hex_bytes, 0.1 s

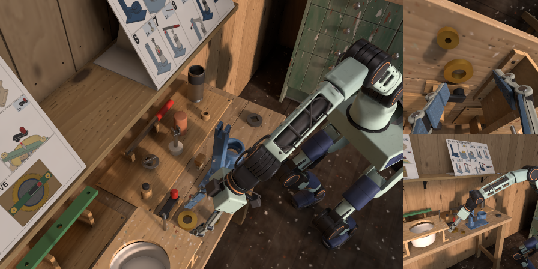R 21 953 500, -55 83 -8, 14 -1 -99, 80. Base. Camera 999, 4 77 64, 100 -5 0

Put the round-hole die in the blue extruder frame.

7F77D67FB8A182A8ED6BB800800800
